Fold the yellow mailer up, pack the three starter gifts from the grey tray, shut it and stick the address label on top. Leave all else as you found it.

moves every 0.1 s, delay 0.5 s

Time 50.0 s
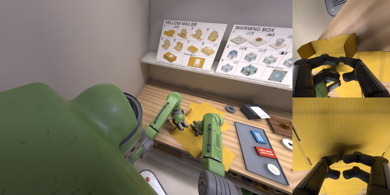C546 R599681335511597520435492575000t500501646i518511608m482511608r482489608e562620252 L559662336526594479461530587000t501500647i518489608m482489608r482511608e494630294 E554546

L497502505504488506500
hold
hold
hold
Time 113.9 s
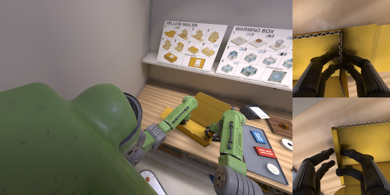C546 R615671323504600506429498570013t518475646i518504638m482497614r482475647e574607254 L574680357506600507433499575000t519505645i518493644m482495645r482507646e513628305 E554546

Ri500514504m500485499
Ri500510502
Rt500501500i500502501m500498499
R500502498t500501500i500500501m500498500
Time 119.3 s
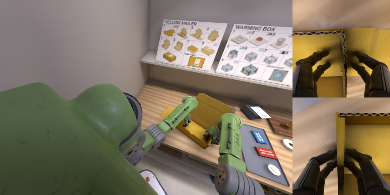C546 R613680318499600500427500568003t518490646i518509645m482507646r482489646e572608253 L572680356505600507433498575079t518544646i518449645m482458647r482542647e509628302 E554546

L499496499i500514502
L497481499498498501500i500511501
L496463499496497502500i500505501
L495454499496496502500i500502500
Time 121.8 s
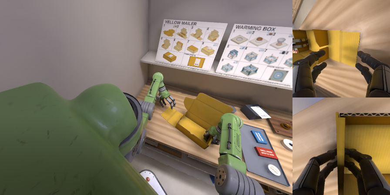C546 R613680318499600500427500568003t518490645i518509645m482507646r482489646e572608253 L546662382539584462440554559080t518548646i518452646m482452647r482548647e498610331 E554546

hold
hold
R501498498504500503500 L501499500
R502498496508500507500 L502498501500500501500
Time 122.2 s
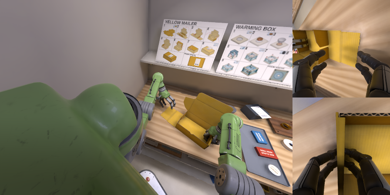C546 R613680318499600500427500568003t518490645i518509645m482508646r482489646e573608252 L546662381539584463440554559080t518548646i518452646m482452647r482548647e498610330 E554546

R502499495509500509500 L502498502
R502499495509500509500 L502498501501499501500
R501498497506500506500 L501499500
hold
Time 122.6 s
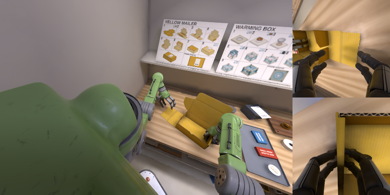C546 R613680318498600502427497568003t518490645i518509645m482508646r482489646e573608251 L546662381539584462440554559080t518548646i518452646m482452647r482548647e498610331 E554546

hold
hold
L501512497
L504524494
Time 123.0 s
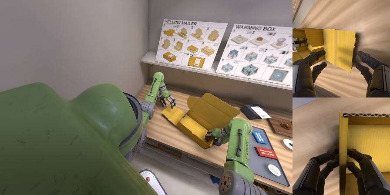C546 R614679317487598513428482567003t518490645i518509645m482508646r482489646e575610247 L547662382538585463439553559080t518548646i518452646m482452647r482548647e498609332 E554546

L509523490
L512514487
L513511484
R499499498500500499500 L513509485
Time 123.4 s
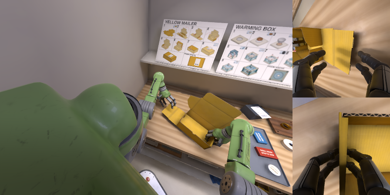C546 R614679317487598513428481567003t518490645i518509645m482508646r482489646e576610247 L547662382538585463439553559080t518548646i518452646m482452647r482548647e498609332 E554546

R497499500494500494500 L508502489
R496500502489500489500 L504494494
R496503503491500490500e495494512 L501490498e502500501
R497507500495500494500e496500509 L500491498
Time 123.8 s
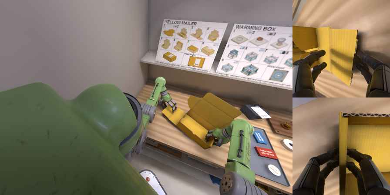C546 R614679317486598513428481567003t518490645i518509645m482508646r482489646e576610247 L552672378538585463439553559080t518548646i518452646m482452647r482548647e500616328 E554546

R498506498e499502505
Re500502503 L501497498
R499506497 Lt500499501
hold
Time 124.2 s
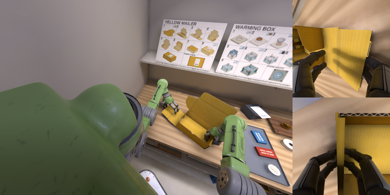C546 R613680318496600503427495568003t518490645i518509645m482507646r482489646e574608251 L554672375538585463439553559081t518548646i518452646m482452647r482548647e500616327 E554546

hold
hold
L510488501501500501500t500500499i500506500m500505500r500494500
L519476502i500511500m500511500r500489500
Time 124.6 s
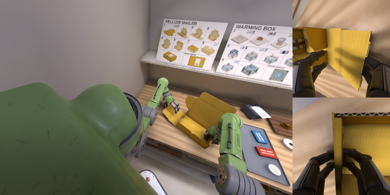C546 R614679318500600500427500568002t518490645i518508645m482507645r482489646e573607253 L555669375538585463439553559081t518549646i518452646m482452647r482548647e501616327 E554546

L519469498501501501500i500512500m500512500r500488500
Ri500461473 L515469491i500512500m500512500r500498500
L515470486i500512500m500512500r500503500
L517473483i500512500m500512500
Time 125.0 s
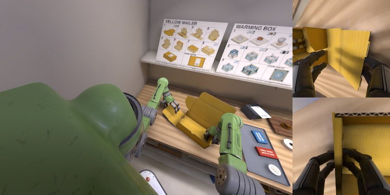C546 R614679318500600500427500568002t518490645i518508645m482507645r482489646e573607253 L555669375538585463439553559080t518548647i518452646m482452647r482548647e501616327 E554546

R498506498i500462474m500461469 L520476480t500492500i500508498m500508498r500487499
L522481478t500477498i500523492m500523492r500465493
Rt500531480i500463475m500461470 L523487477501500501500t500465493i500536482m500536482r500449482
L523492477502500502500t500469492i500534482m500535482r500455481
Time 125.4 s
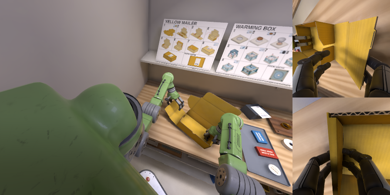C546 R614679318500600501427500568002t518489646i518508644m482506645r482488646e573607253 L563655373537586464439551560065t518548646i518467647m482467647r482542647e505608327 E554546

L523496477502500503500t500472489i500528485m500528484r500465482
Ri500464476m500462471r500543469 L523500477503501503500t500508506i500476512m500476511r500513508
L522505478503501503500t500513508i500470513m500471512r500516509
L521510478503500504500t500515507i500467510m500468510r500519508
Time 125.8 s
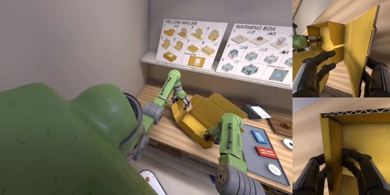C546 R614679318500600501427500568003t518489646i518507644m482506644r482488646e573607253 L571647366537586465438551560034t518534645i518484642m482484643r482526644e508606324 E554546

L520517479503500504500i500487502m500483503r500511503
L520525479503501504500t500496499i500501499m500500499r500501501
Ri500462472r500544468 L517532481502501503500t500486497i500507498m500507498r500491500
L513533485501500501500t500478496r500480499
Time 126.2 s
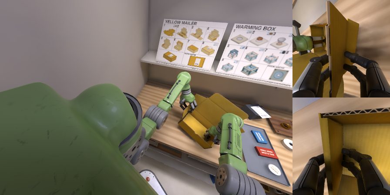C546 R614679318500600501427499568003t518489646i518507644m482506644r482488647e573607253 L581647357532589469436545562009t518516644i518491642m482491642r482515643e512606318 E554546

L504523494t500486497m500504499r500480498
Rt500530481m500460469r500542470 L499509499t500496500r500486498
Li500501500r500491498
Lt500501500m500501500
